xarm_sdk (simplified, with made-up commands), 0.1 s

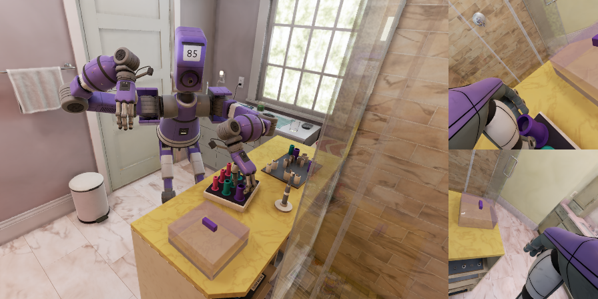R 419 -251 289, 0 0 -100, 99 -14 0, 96, tips 15 -12 123, 21 106 124, 4 106 125, -13 107 122. L 635 123 89, 0 0 -100, -88 -48 0, 37, tips 15 -22 124, 24 -74 125, 6 -73 125, -10 -42 57. Base. Camera 1283 -199 621, -83 31 -47, 30 95 8
right.set_servo_cartesian([419.4, -251.3, 288.9, 180.0, 0.2, 82.1])
right.set_gripper_position(850)
right.move_thumb(15.0, -12.0, 123.1)
right.move_index(21.1, 105.6, 124.2)
right.move_middle(3.9, 106.3, 125.3)
right.move_ring(-12.5, 106.7, 121.6)
left.set_servo_cartesian([634.9, 122.8, 88.9, -179.9, -0.2, -61.4])
left.set_gripper_position(326)
left.move_thumb(14.8, -21.9, 124.3)
left.move_index(23.7, -74.3, 125.3)
left.move_middle(6.0, -73.2, 125.0)
left.move_ring(-9.9, -42.1, 57.0)
base.move(0.0, 0.0, 0.0)

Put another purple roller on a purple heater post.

right.set_servo_cartesian([419.3, -251.1, 288.8, 180.0, 0.2, 82.1])
left.set_servo_cartesian([634.8, 122.7, 89.6, -179.9, -0.2, -61.4])
left.set_gripper_position(371)
left.move_thumb(14.8, -18.3, 124.3)
left.move_index(23.7, -74.6, 125.2)
left.move_middle(6.0, -74.7, 125.0)
left.move_ring(-9.9, -41.1, 62.6)
